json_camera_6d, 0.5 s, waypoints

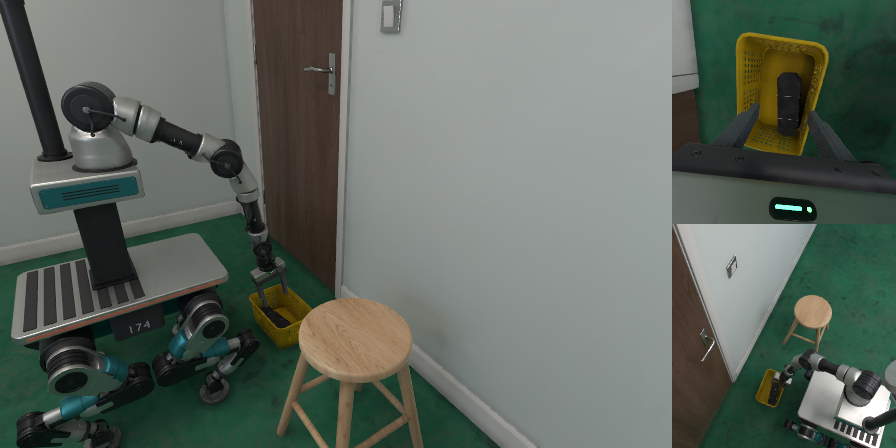R -245 293 1537, 9 81 59, -78 42 -46, 85. Camera 1120, 2 -90 -43
{"arm": {"position": [-0.245, 0.293, 1.537], "rotation": [0.620, 0.418, -0.664, -0.780, 0.420, -0.464], "gripper": 0.085}}

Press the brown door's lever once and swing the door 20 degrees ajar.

{"arm": {"position": [-0.232, 0.096, 1.489], "rotation": [0.627, 0.399, -0.669, -0.751, 0.537, -0.384], "gripper": 0.085}}
